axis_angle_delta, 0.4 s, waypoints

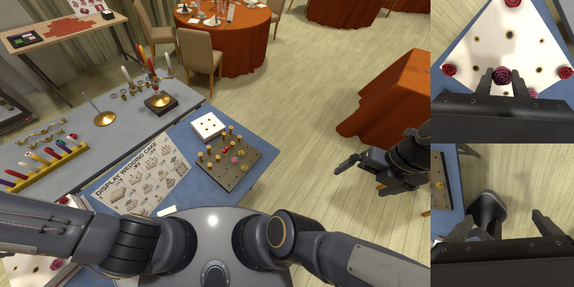R 198 -436 381, 0 0 -100, -57 -82 0, 110. L 68 720 159, 0 -1 -100, 100 0 0, 34. Base. Head -2 56. Camera 42 -1 829, 56 -2 -83, -3 -100 0

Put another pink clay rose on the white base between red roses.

right position: 0.0 0.0 0.0
left position: -6.3 4.3 -2.9; rotation: 0.02 -0.01 1.00 5.8; gripper: 2.9
base: 0.0 0.0 0.0
